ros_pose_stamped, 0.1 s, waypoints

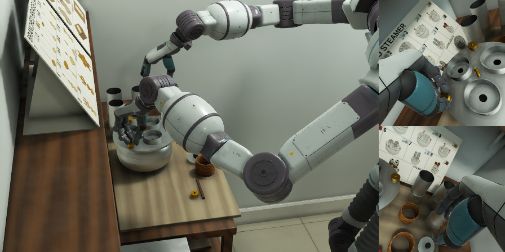R 781 -269 205, -1 0 -100, 100 6 -1, 32, tips 21 31 153, 34 84 155, 9 84 154. L 818 60 163, 0 2 -100, -92 39 1, 8, tips 22 -43 153, 34 -74 155, 8 -69 152. Base. Camera 452 1608 1174, 10 -85 -52, -99 -12 1
right_pose: {position: {x: 0.7810, y: -0.2685, z: 0.2053}, orientation: {x: -0.687, y: -0.727, z: 0.004, w: 0.003}}
right_gripper: {position: 0.0321}
right_thumb: {thumb_x: 0.0209, thumb_y: 0.0315, thumb_z: 0.1533}
right_index: {index_x: 0.0336, index_y: 0.0840, index_z: 0.1549}
right_middle: {middle_x: 0.0091, middle_y: 0.0840, middle_z: 0.1542}
left_pose: {position: {x: 0.8178, y: 0.0596, z: 0.1631}, orientation: {x: -0.553, y: 0.833, z: 0.008, w: 0.006}}
left_gripper: {position: 0.0081}
left_thumb: {thumb_x: 0.0216, thumb_y: -0.0429, thumb_z: 0.1534}
left_index: {index_x: 0.0339, index_y: -0.0741, index_z: 0.1551}
left_middle: {middle_x: 0.0084, middle_y: -0.0688, middle_z: 0.1524}
base: {forward: 0.0000, left: 0.0000, turn_left: 0.000}

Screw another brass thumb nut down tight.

right_pose: {position: {x: 0.7820, y: -0.2685, z: 0.2050}, orientation: {x: -0.686, y: -0.727, z: 0.004, w: 0.003}}
right_thumb: {thumb_x: 0.0210, thumb_y: 0.0313, thumb_z: 0.1534}
right_index: {index_x: 0.0336, index_y: 0.0837, index_z: 0.1549}
right_middle: {middle_x: 0.0091, middle_y: 0.0841, middle_z: 0.1542}
left_pose: {position: {x: 0.8200, y: 0.0619, z: 0.1624}, orientation: {x: -0.262, y: 0.965, z: 0.001, w: -0.002}}
left_gripper: {position: 0.0130}
left_thumb: {thumb_x: 0.0216, thumb_y: -0.0430, thumb_z: 0.1534}
left_index: {index_x: 0.0343, index_y: -0.0723, index_z: 0.1549}
left_middle: {middle_x: 0.0096, middle_y: -0.0799, middle_z: 0.1573}
base: {forward: 0.0000, left: 0.0001, turn_left: 0.000}
